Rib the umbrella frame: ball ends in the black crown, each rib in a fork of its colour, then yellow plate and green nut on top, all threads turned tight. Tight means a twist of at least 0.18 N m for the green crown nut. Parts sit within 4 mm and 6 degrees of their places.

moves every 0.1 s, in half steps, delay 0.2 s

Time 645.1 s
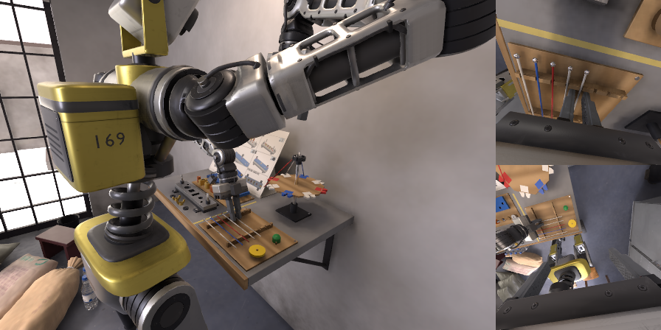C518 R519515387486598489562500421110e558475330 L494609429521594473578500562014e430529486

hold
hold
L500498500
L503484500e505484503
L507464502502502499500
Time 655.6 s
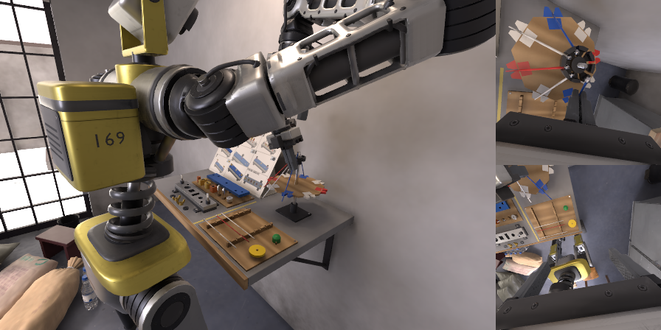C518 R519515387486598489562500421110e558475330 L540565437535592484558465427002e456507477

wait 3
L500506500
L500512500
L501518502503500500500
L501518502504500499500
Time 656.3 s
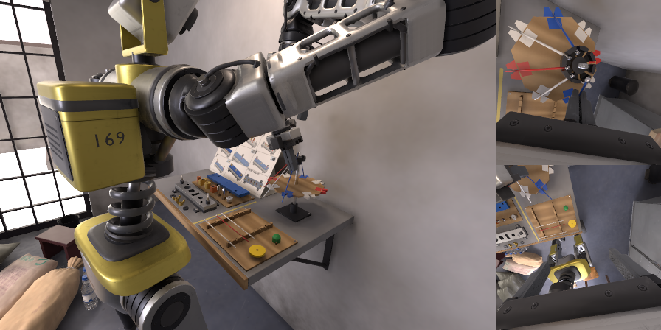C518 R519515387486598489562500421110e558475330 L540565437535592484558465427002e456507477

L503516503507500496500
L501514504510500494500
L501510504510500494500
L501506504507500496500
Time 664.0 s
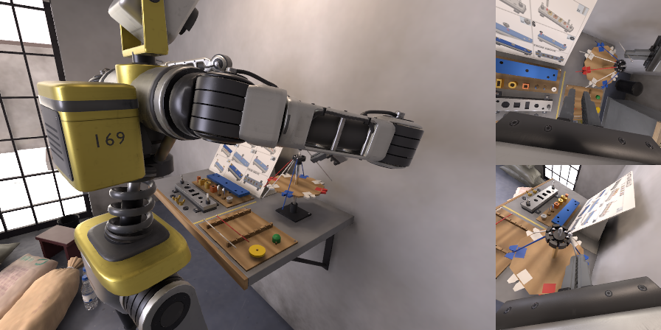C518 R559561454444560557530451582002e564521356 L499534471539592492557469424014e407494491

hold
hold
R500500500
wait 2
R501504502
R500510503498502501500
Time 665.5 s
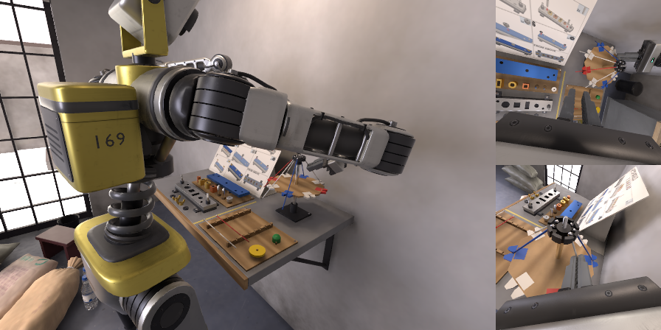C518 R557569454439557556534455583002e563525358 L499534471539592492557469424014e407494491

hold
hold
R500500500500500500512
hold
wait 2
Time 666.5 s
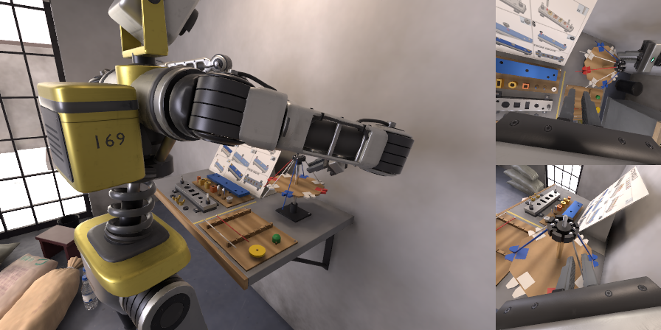C518 R558568453439557555534456583014e563525358 L499534471539592492557469424014e407494491

R496456429488504495500
R455472430476508491500
R423490440468512488500
R407504449460516485500e504452462
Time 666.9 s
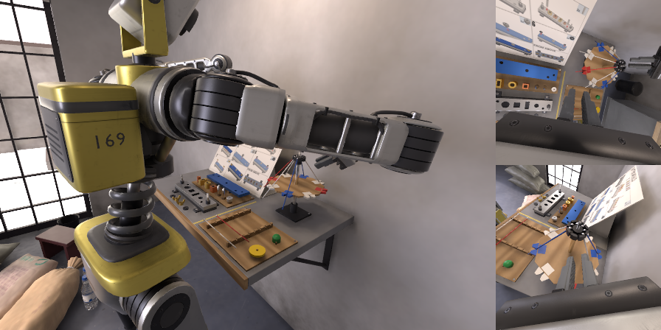C518 R559560441442562553535461585014e565520347 L499534471539592492557469424014e407494491

R398518459457520482500e503448492
R394528468459522480500
R396534472459522480500
R398538478459524478500
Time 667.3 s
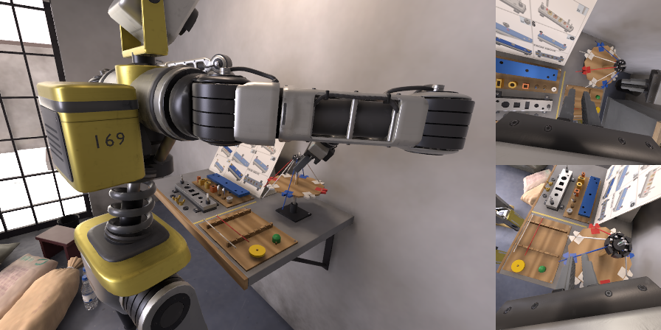C518 R538562431458582538543481588014e566509338 L498534471539592492557469424014e407494491

R400544484462526475500
R402548488463528474500
R404552491466528474500
R407558494468528472500
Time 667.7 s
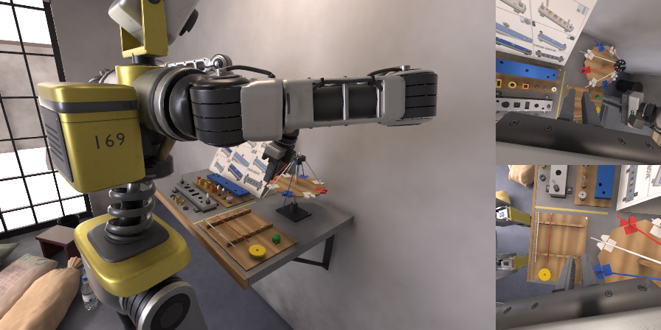C518 R516571427479596517557498582014e565502354 L499534471539592492557469424014e407494490

R411564496469528471500
R414568499475526471500
R418572500482520476500
R433572500488512486500
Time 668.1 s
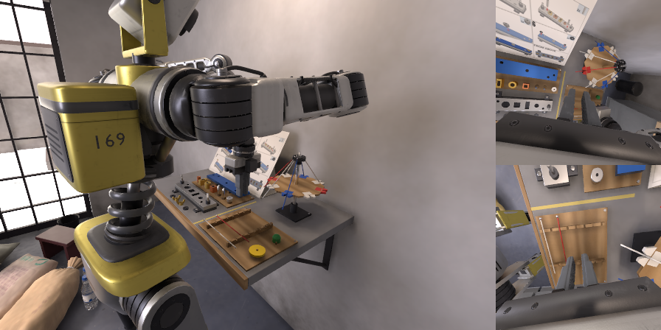C518 R496584426502600495573502569014e552502386 L499534471539592492557469424014e407494490

R455564500495506494500
R476546500
R490528498500500500500
R499512498
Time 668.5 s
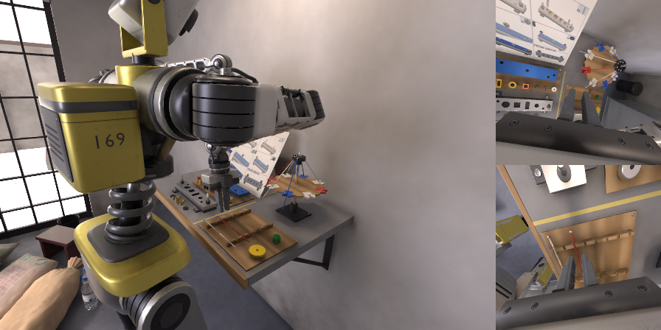C518 R483599426511598487578500562014e535513402 L499534471539592492557469424014e407494490

hold
hold
hold
hold
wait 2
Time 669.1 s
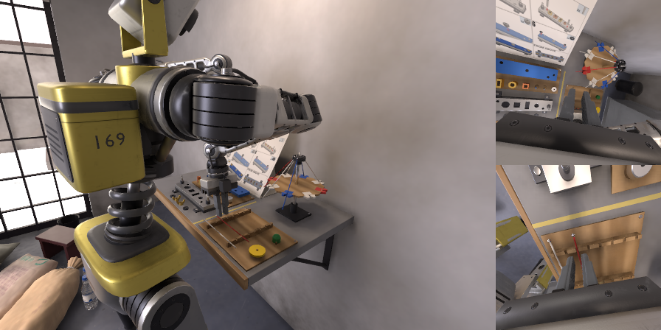C518 R483601425511599487578500563014e534515403 L499534471539592492557469424014e407494491

R505518493
R511534488
R511536488
R508528491
R503514495
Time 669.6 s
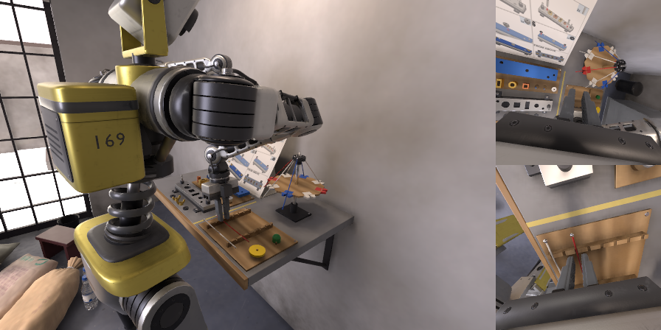C518 R484606424511599487578500562014e534517402 L499534471539592492557469424014e407494491

R502506499500500500486
R500502500
hold
hold
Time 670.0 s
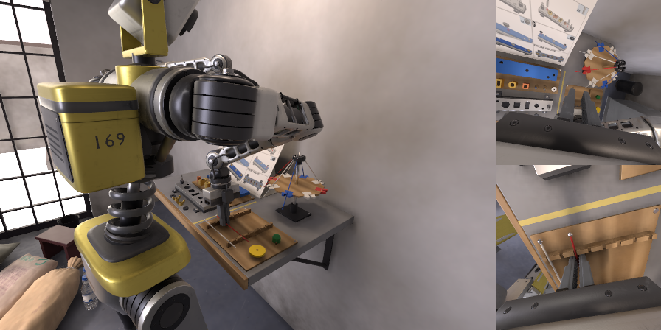C518 R485609423511599487578500562002e535519402 L499534471539592492557469424014e407494491

R500498500
R504484499
R511466498
R530442495501500502500e534448481
R550422493502498506500
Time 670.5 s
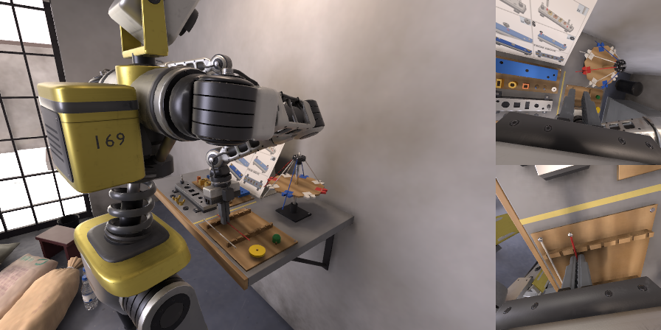C518 R485607423511599487578500563002e535518402 L499534471539592492557469424014e407494490

R565416496506494513500
R575420498512490519500
R582424500515486524500
R585428503517484528500
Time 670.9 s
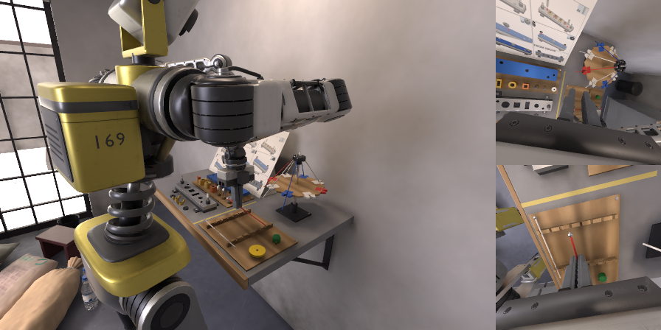C518 R497590422504600491576502565002e547506393 L498534471539592492557469424014e407494491

R587432508519484528500
R590438511522484528500
R592442517522484528500
R595446523524482527500
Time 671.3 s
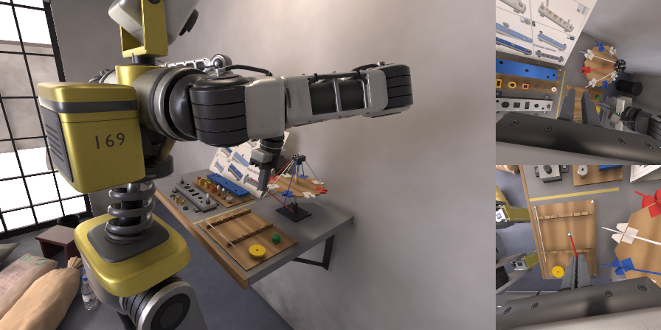C518 R516574423484599505567507574002e562500366 L499534471539592492557469424014e407494491

R597450529524482524500
R598456536524484524500
R598466545524486524500
R594478553523488520500e498520531
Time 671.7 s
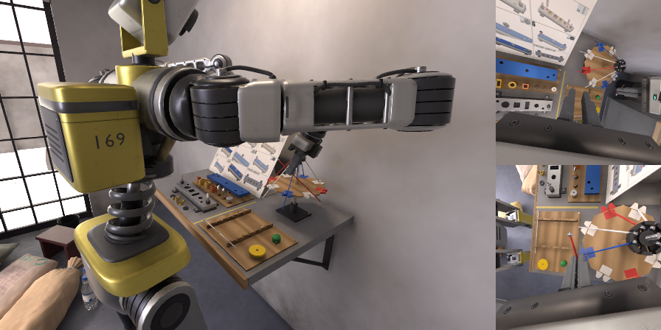C518 R537562428463591519556505583002e566503347 L499534471539592492557469424014e407494491

R574500560516492512500
R551518559508496506500
R524526543504498502500
R503522524
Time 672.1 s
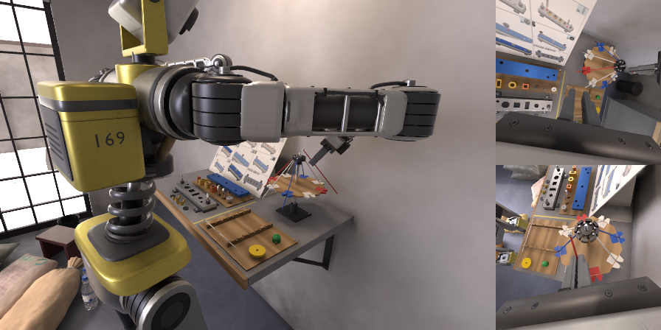C518 R555560440449581528549501587002e566508353 L499534471539592492557469424014e407493491

R497514508
hold
hold
hold
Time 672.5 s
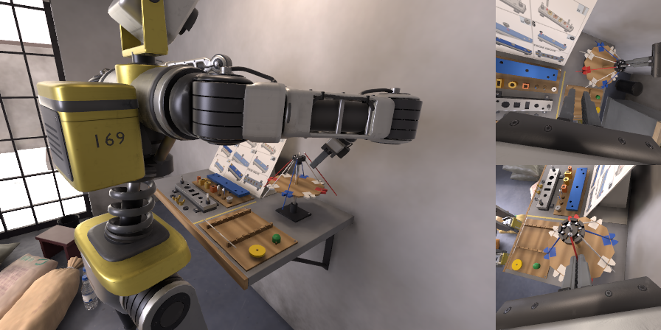C518 R557563444449581529549500587002e564511360 L499534471539592492557469424014e407494491

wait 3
R498506501
R498514501
R498518501500500503500
R498518501501500504500
R496516501504500507500
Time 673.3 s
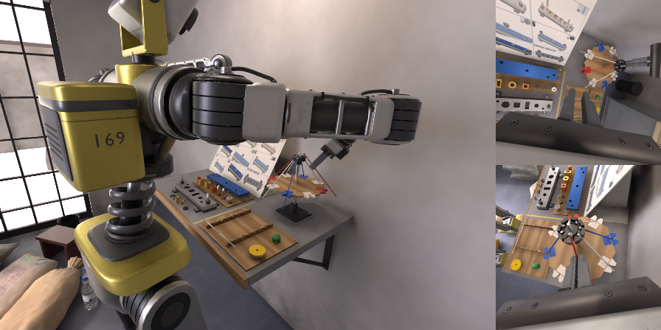C518 R556565444449581529549500587002e564511360 L499534471539592492557469424014e407494491

R496514501506500510500
R497510503506500510500
R497506503504500507500
R498502501503500503500
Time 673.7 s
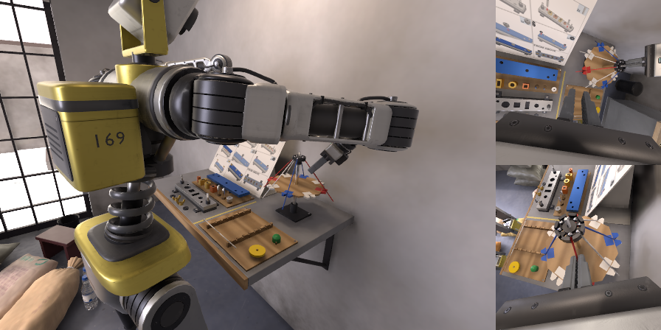C518 R556568445444577531549500587002e564515360 L499534471539592492557469424014e407494491

hold
hold
hold
R500500500500500500512
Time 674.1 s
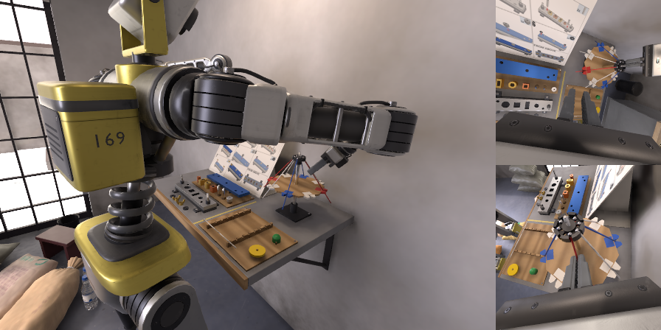C518 R555569445442575533548500587002e564516360 L499534471539592492557469424014e407494491

hold
hold
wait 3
R503494495
R508482482
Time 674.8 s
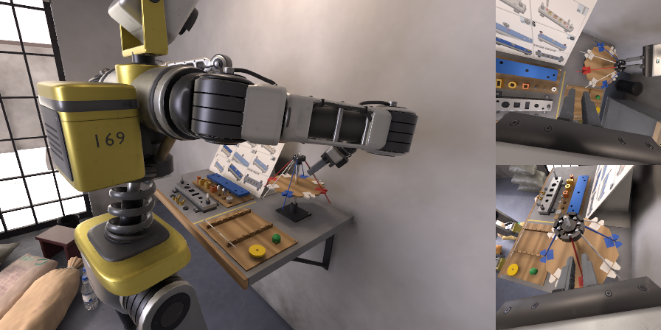C518 R555569445442575533549500587014e564516360 L499534471539592492557469424014e407494491

R492470464499500498500
R460464445495502497500
R428470436489504491500e512462426
R405484437483508483500
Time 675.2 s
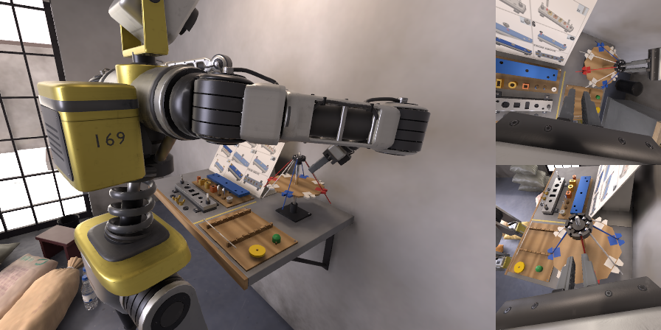C518 R554564439443575532549500587014e565514355 L499534471539592492557469424014e407494491

R392502446476510479500
R387514456472512474500
R386524464471514473500
R386532470472514471500
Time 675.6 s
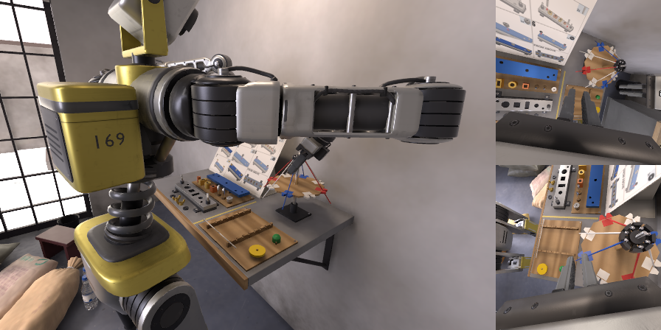C518 R533562427456586524555505583014e567506343 L499534471539592492557469424014e407494491

R388540476475514471500e481464602
R392546480475516471500
R395552486475518469500
R397560489478518469500
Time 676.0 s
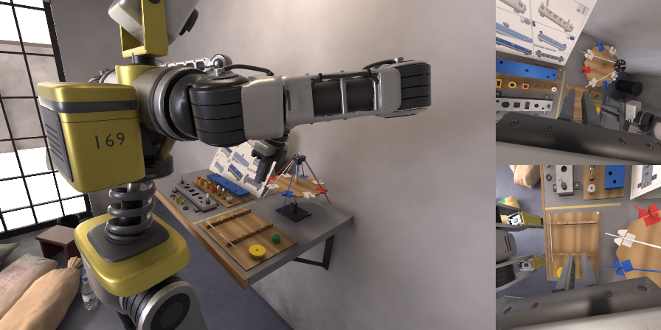C518 R508570421478597509565508576014e564499358 L499534471539592492557469424014e407494491

R400568492479516470500
R405574495481514472500
R416576499486512478500
R435576499492508485500
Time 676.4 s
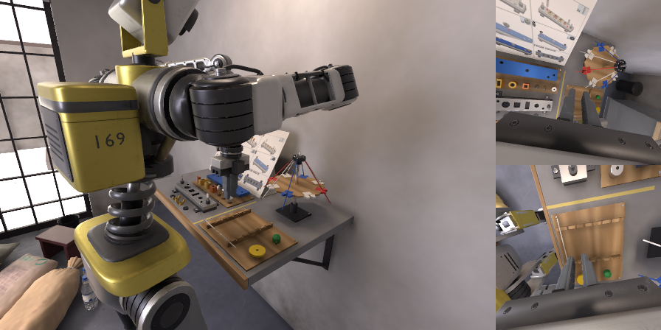C518 R486584419501600493575504566014e548499390 L499534471539592492557469424014e407494490

R456566499496504493500
R479546497
R493526498
hold
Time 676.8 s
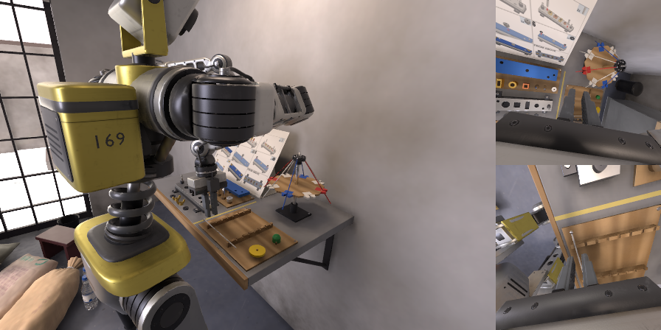C518 R474599418511598486578500562014e529511406 L498534471539592492557469424014e407494490

hold
hold
hold
hold
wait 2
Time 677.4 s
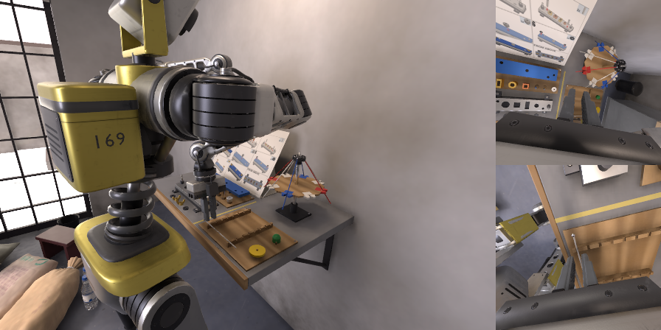C518 R474601418511598486578500562014e528513407 L499534471539592492557469424014e407494491

R506518495
R511534488
R511536485
R508526491
R505516496
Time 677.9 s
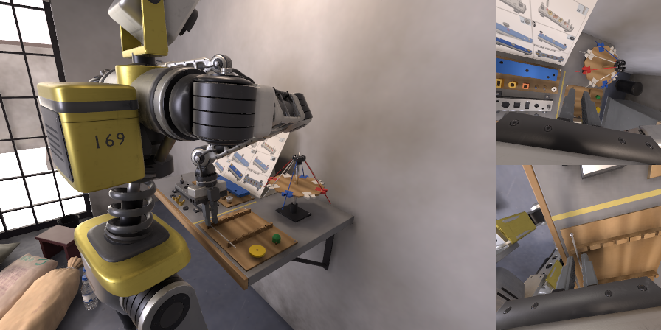C518 R475606417511598486578500562014e529515406 L499534471539592492557469424014e407494491

R500506500500500500486
hold
R500500500
hold
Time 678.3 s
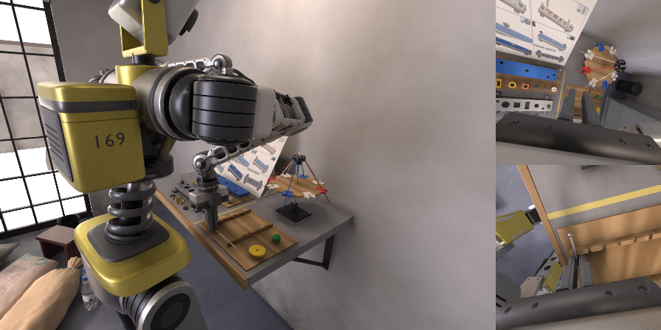C518 R476609416511598486578500562002e529517406 L499534471539592492557469424014e407494491

R502498499
R503482500
R511464504
R535442507503502500500
R560424511507504502500e558430463 Le500498500
